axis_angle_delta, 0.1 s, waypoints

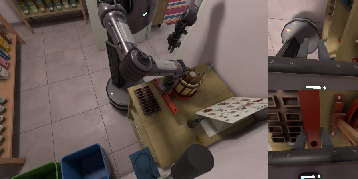R 434 -145 859, 0 0 -100, 43 90 0, 34. L 279 213 895, 0 0 -100, 86 -50 0, 22. Base. Camera 480 -615 1618, -25 42 -87, 79 61 6

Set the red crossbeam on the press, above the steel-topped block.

right position: 0.3 -0.3 2.0; rotation: -0.01 0.03 1.00 4.2; gripper: 0.0
left position: 0.0 0.0 0.0
base: 0.0 0.0 0.0
